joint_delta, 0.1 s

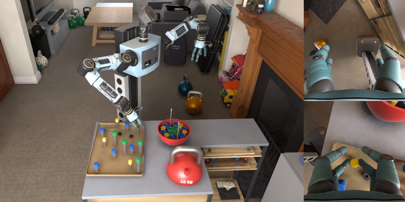R joints 49 111 -91 128 108 -28 32, 304 -353 68, 30 40 -87, 80 -60 0, 32, tips 19 -24 131, 19 24 131, -19 17 132, -19 -17 132. L joints 150 67 -124 120 119 -99 138, 367 272 356, 0 0 -100, 0 -100 0, 112, tips 19 66 131, 19 -66 131, -19 -66 131, -19 66 131. Torso joints 623. Base. Camera 1168 -1378 1158, -50 66 -56, 79 61 2

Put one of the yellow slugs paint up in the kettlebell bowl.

R506519512514508484501501i500500500m500489496r500513495 L501501500501500500500500 B500500500
